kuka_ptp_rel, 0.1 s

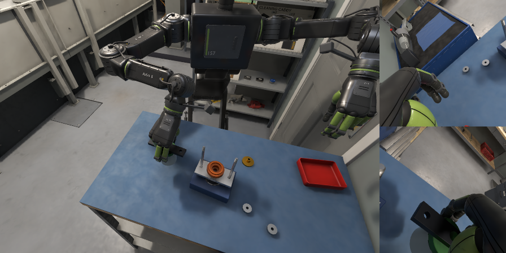R joints 85 41 -84 100 49 -92 78, 555 -217 130, -5 -9 -99, 92 -39 -1, 51, tips 15 13 124, 24 78 125, 6 79 126, -10 42 56, -22 42 51. L joints 118 53 -104 92 96 -62 17, 559 244 272, 0 0 -100, -92 39 0, 45, tips 15 -17 124, 24 -76 125, 6 -77 125, -10 -40 66, -21 -39 59. Torso joints 458. Base. Camera 908 -154 639, -67 2 -74, 0 100 2

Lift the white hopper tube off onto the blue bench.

R: PTP_REL {A1 -1.97, A2 -0.15, A3 -0.66, A4 -0.49, A5 -1.82, A6 1.51, A7 0.84}
R: GRIP(36.4)
L: GRIP(45.0)
